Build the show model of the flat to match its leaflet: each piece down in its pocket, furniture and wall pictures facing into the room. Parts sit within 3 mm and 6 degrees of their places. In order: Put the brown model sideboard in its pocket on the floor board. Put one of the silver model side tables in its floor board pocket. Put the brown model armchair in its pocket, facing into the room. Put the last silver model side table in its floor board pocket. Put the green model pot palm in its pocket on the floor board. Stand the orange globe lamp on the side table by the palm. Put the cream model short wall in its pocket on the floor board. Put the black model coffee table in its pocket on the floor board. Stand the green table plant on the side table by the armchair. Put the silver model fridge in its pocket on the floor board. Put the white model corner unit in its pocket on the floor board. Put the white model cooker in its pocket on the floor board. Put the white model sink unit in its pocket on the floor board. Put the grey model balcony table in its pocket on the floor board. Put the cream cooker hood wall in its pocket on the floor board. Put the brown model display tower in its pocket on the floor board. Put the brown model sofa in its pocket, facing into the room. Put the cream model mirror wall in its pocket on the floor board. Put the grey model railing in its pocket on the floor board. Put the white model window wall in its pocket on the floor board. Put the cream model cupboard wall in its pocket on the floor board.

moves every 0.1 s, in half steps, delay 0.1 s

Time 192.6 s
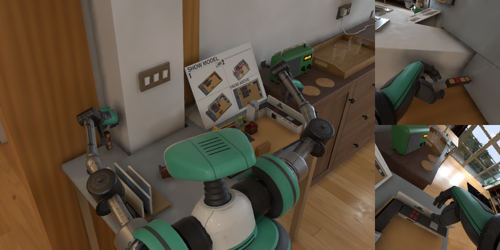C536 R608734617502600502581497559020t515529625i523565625m506564625r490540566l479539559e610711522 L411737573462576552420501440029t515475624i524431625m506431625r490460566l478461560e434710458

L500540498
L500524500
hold
hold
hold
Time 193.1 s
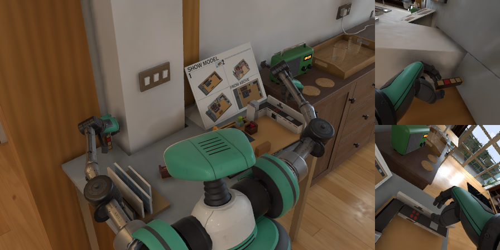C536 R608734617502600502581497559020t515529625i523565625m506564625r490540566l479539559e610711522 L411745573462576552420501441029t515475624i524431625m506431626r490460566l478461560e432715457

Lt500498500i500502500m500503499
Lt500496500i500504500m500505499
Lm500505500
Lt500496500i500504500m500504500
Lt500497500i500504500m500504500
Lt500497500i500504500m500505500
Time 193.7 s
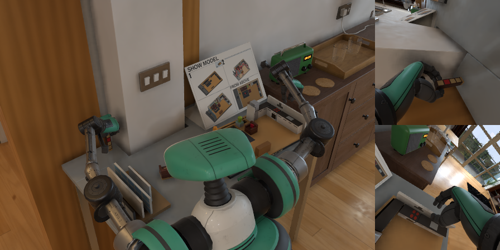C536 R608734617502600502581497559020t515529625i523565625m506564625r490540566l479539559e610711522 L411745573462576552420501441021t515471624i524435625m506436625r490460566l478461560e432715457

Lt500501500i500504500m500499500
Li500505500m500499500
Lt500495499i500501500m500502499r500500499l501500499
Lt501488497i499502499m500506498r500500497l501500497
Lt502483495i499504498m500508497
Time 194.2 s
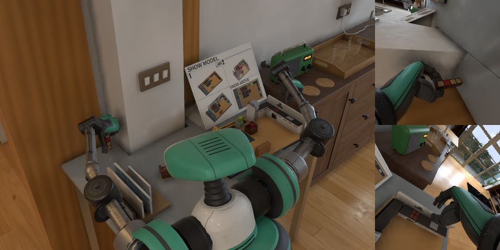C536 R608734617502600502581497559020t515529625i523565625m506564625r490540566l479539559e610711522 L411745573462576552420501441017t515471624i524439626m506438625r490460566l479461559e432715457

Lt502486496i499506498r500500497l501500497
Lr500500497l501500497
Lt501487497i499507498
Lr500500497l500500498
L500496496r500500497l500500498
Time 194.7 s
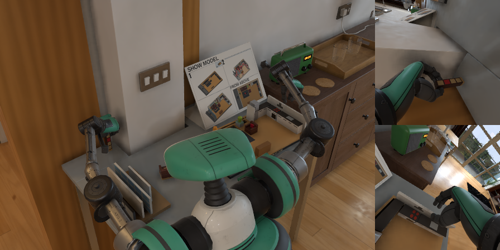C536 R608734617502600502581497559020t515529625i523565625m506564625r490540566l479539559e610711522 L411745573462576552420501441015t515469624i524439625m507439625r490460561l479461555e432715457

L498480482
L499464462t501487496r500499497l500499498e440488451
L511458439500498500500e419482425
L529464421
L555474417500494498500
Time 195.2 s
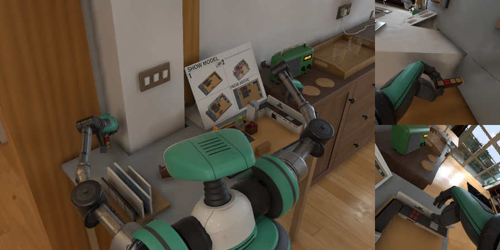C536 R608734617502600502581497559020t515529625i523565625m506564625r490540566l479539559e610712522 L411740566461576552420501440015t515469624i524439625m507439625r490459557l479460552e421713447

L575488421500490498500r500499499l500499499
L597502437498486498500
L609506458498480498500e494464482
L615508482498474498500r499498499l500499500
L618508500500470500500
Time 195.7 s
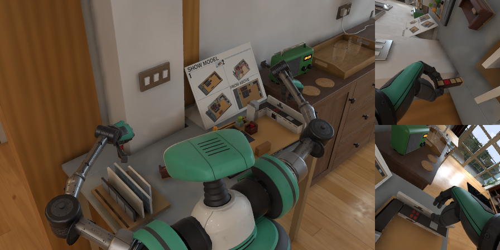C536 R608734617502600502581497559020t515529625i523565625m506564625r490540566l479539559e610712522 L434737549456577547428501430015t515469624i524439625m507439625r490458556l478459551e412706433

L618512514500468500500
L617510526500468498500
L607510531500468498500e576484584
L595508534500470500500e579484573
L575506530500476500500
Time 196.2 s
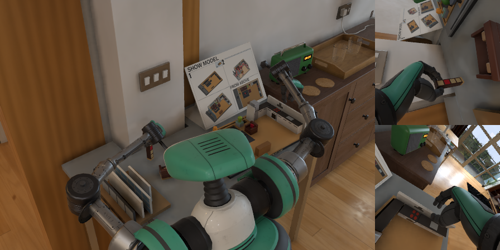C536 R608734617503600502581497559020t515529625i523565625m506564625r490540566l479539559e610712522 L460740553446577534448501415015t515469624i524439625m507439625r490457556l478458551e423702448

L556506523502482500500
L531504513502490500500
hold
L500498500
hold
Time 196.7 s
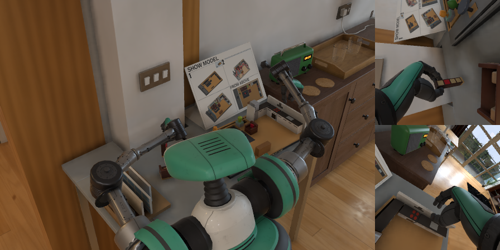C536 R608734617502600502581497559020t515529625i523565625m506564625r490540566l479539559e610712522 L472742558442577526460501408015t515469624i524439625m507439625r490457556l478458551e436702458

L500500500500500500500
L500504500
L502512500498498500500
L502516500
L500516500
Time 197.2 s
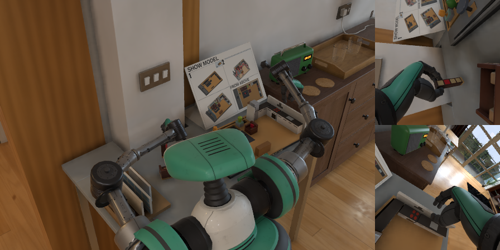C536 R608734617502600502581497559020t515529625i523565625m506564625r490540566l479539559e610712522 L472743558442577525461501408015t515469624i524439625m507439625r490457556l478458551e436702458

L500510500
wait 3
L500500498t501492498i499504499m499504499
Lt500499500i500501500m500501500
Lt500501500i500499500m500499500
L500496500t500501500i500499500m500498500
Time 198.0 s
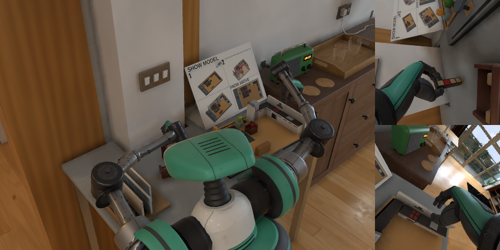C536 R608734617502600502581497559020t515529625i523565625m506564625r490540566l479539559e610712522 L472745558442577525461501408016t515469624i524438626m506438625r490457556l478458551e436703458

L500482500t500502500i500498500m500498500
L500464500t500502500i500497500m500497500
L500450500t500506500i500493500m500494500r500502502l500501502
L500446500t500505500m500494500r500501504
L500462500r500502507l501502505e504478496
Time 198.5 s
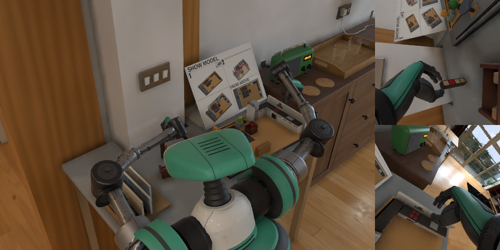C536 R608734617502600502581497559020t515529625i523565625m506564625r490540566l479539559e610712522 L472739558442577525461501408024t515473625i524434626m507434625r490457556l478458551e436701458

L500484498l501501503
Lr500500504
Lr500500502l501501503
R496498498500498500500t500497500i500502500m500503500 L498498498500500498500r500500502
R477498490500490500500t500492500i500508500m500508500 L486498481497500494500
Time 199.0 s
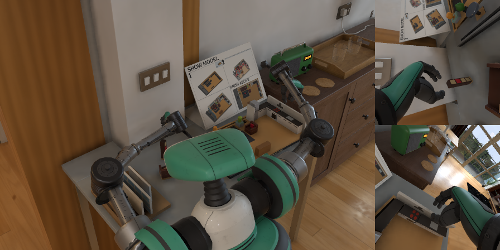C536 R608734617502600502581497559020t515529625i523565625m506564625r490540566l479539559e610712522 L472735558442577525461501408032t515477625i524430626m507430625r490459563l478460556e437698458

R452500480500478500500t500491500i500508500m500509500 L472496460495500486500r500500501l500500502
R425500466500468500500i500506500 L456494438492500479500r500501501
R408500460500460500500 L445492424490500475500
R398500457500456500500 L438490415488500473500e423510424
R396500457498454502500 L438492411485498471500e429510418
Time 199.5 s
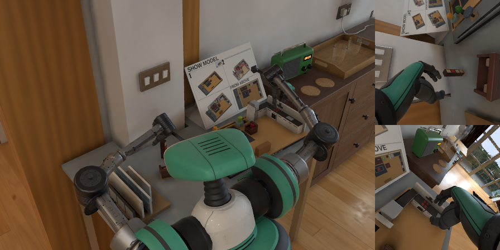C536 R592735610502600503564496577038t515520625i523573625m506574625r490540566l479539559e615714518 L463734544454586521461502408032t515477625i524430626m507430625r490460566l479461560e421701444

R396500455498452502500 L438492411485498469500e434518413
R396500455498452502500 L438492411485500469500e442522411
R394502455498452500500 L436492411485500469500e450526410
R394502457498454500500 L436492411485500469500e458526407
R394502457498454502500 L438494413485500471500e468524414
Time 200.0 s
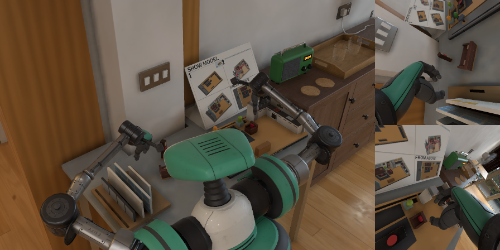C536 R568735599502600502531498595038t515520625i523573625m506574625r490540566l479539559e616715516 L450732524476596512461502408032t515477625i524430626m507430625r490460566l479461560e409705426

R394500457498454502500 L441494417486500473500e477518418
R394500455500452502500 L447496426486500475500
R394500457500452502500 L457496440488500479500
R396502457498454502500 L475496464493500487500
R394502457498454500500
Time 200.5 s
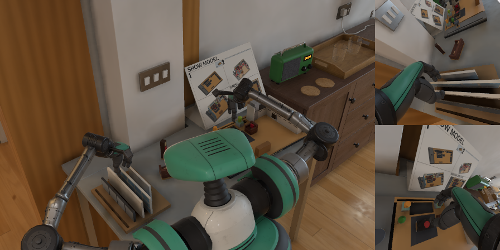C536 R538736587500600502487498599038t515520625i523573625m506574625r490540566l479539559e612713521 L436731502499600501462501408032t515477625i524430626m507430625r490460566l479461560e403710404

R396502457500454500500e470478525 Le498500500
R396500457500454500500
R396498457500454502500
R394500457498454502500
R396502457498454502500
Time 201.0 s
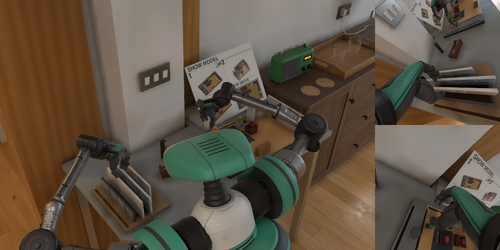C536 R514736576501600501452499588038t515520625i523573625m506574625r490540566l479539559e604708526 L436731502500600501462501408032t515477625i524430626m507430625r490460566l479461560e403710404

R396502457500454500500 L500500500
R396500457500454500500e440474527
R396500459500454502500e436474526
R400500461500456502500
R410502464498460502500
